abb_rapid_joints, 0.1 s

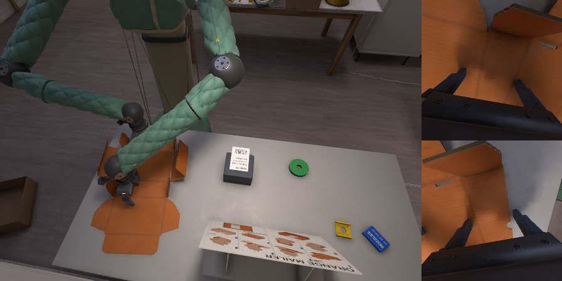R joints 59 31 -96 108 -127 78 -8, 596 -10 15, 6 0 -100, -100 -2 -6, 90. L joints 73 17 -106 73 79 -66 -28, 835 -6 15, 0 0 -100, -100 -2 0, 108. Torso joints 875. Base. Camera 1217 360 959, -57 -5 -82, -5 100 -3
T_ROB_R: MoveAbsJ [58.5,30.6,-96.3,108.0,-127.4,77.7,-8.0], vmax, fine, tool0;
T_ROB_R: g_MoveTo 90.2;
T_ROB_L: MoveAbsJ [73.0,17.2,-105.8,72.8,79.1,-65.6,-28.4], vmax, fine, tool0;
T_ROB_L: g_MoveTo 107.9;
Set_torso [875.3];
Set_base [0.0,0.0,0.0];

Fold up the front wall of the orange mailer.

T_ROB_R: MoveAbsJ [58.8,30.4,-96.1,106.9,-126.9,77.4,-8.8], vmax, fine, tool0;
T_ROB_R: g_MoveTo 89.8;
T_ROB_L: MoveAbsJ [72.3,16.9,-106.0,71.9,79.1,-65.0,-28.9], vmax, fine, tool0;
T_ROB_L: g_MoveTo 108.4;
Set_torso [874.3];
